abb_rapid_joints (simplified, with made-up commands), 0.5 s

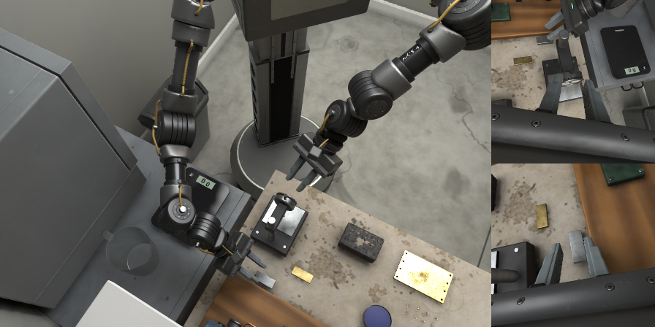R joints 39 27 -13 52 -61 -18 -162, 685 -310 61, 52 52 -68, 71 -71 0, 32. L joints 105 -5 -125 94 -18 -10 -58, 530 -159 242, 25 -60 -76, -92 -39 0, 30. Torso joints 930. Camera 897 -339 1180, -43 7 -90, 26 96 -5
T_ROB_R: MoveAbsJ [38.6,27.2,-12.9,51.7,-61.2,-17.9,-162.4], v10, fine, tool0;
T_ROB_R: g_MoveTo 31.9;
T_ROB_L: MoveAbsJ [104.9,-5.0,-125.5,93.9,-18.0,-9.5,-57.7], v10, fine, tool0;
T_ROB_L: g_MoveTo 29.9;
Set_torso [929.8];

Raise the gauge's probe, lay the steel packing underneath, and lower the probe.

T_ROB_R: MoveAbsJ [40.4,27.5,-21.9,45.4,-55.3,-10.3,-163.4], v80, fine, tool0;
T_ROB_L: MoveAbsJ [99.9,-7.3,-124.2,87.4,-19.3,-8.8,-60.9], v80, fine, tool0;
T_ROB_L: g_MoveTo 26.9;
